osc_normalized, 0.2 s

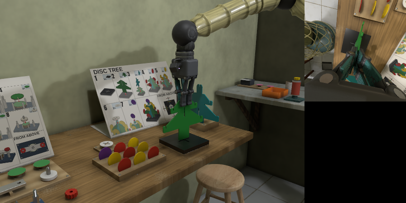R 580 259 173, -1 0 -100, 100 7 -1, 3. Camera -110 862 411, 80 -54 -25, -56 -83 -2

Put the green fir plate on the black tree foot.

[-0.001, 0.005, -0.009, 0.000, 0.001, 0.014, 1.00]
